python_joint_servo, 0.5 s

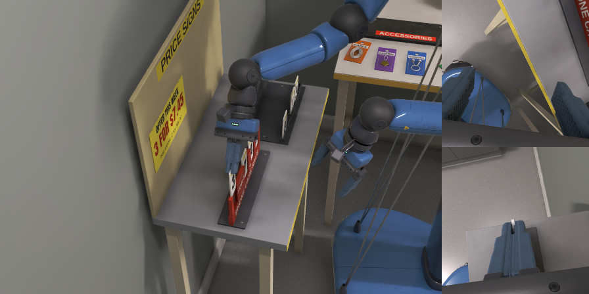R joints -37 37 58 25 -67 136, 561 256 187, 13 59 -80, 98 -22 0, 2. L joints 5 -32 132 3 -78 -144, 322 225 130, 38 -2 -93, 60 -76 26, 94. Torso joints 831. Base. Camera 466 1259 1246, 8 -71 -70, -100 -7 -5
right.servo_j([-0.647, 0.639, 1.015, 0.438, -1.168, 2.365])
right.gripper.move(0.002)
left.servo_j([0.083, -0.560, 2.306, 0.049, -1.361, -2.519])
left.gripper.move(0.094)
torso.move(0.831)
base.move(0.000, 0.000, 0.000)

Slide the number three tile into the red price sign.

right.servo_j([-0.647, 0.651, 0.895, 0.461, -1.070, 2.313])
right.gripper.move(0.000)
